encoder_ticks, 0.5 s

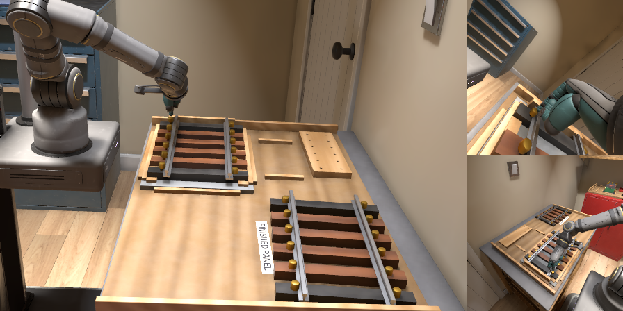R joints 98 39 91 132 18 54 -99, 330 71 82, -5 28 -96, 11 95 27, 0, tips 18 37 67, 14 40 105, 5 37 63. Torso joints 464. Base. Camera 421 -1274 578, 5 91 -41, 100 -3 6
3162,2488,3086,3547,2251,2661,927,0,18,37,67,14,40,105,5,37,63,464,0,0,2048

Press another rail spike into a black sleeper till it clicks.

3120,2507,3024,3553,2230,2637,903,0,18,37,68,14,41,105,5,37,63,464,0,0,2048
